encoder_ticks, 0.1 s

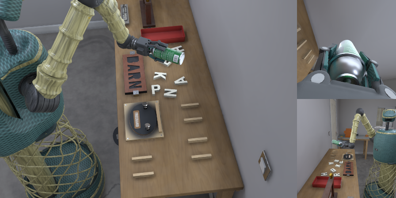R joints 144 -2 19 123 -107 -94 66, 705 -263 318, 51 -86 -1, 1 0 100, 64. Torso joints 657. Camera 6 -1323 1470, 31 56 -77, 85 -53 -4
3689,2030,2268,3452,835,984,2796,64,657

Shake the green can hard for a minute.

3681,2062,2215,3431,774,1017,2784,54,658
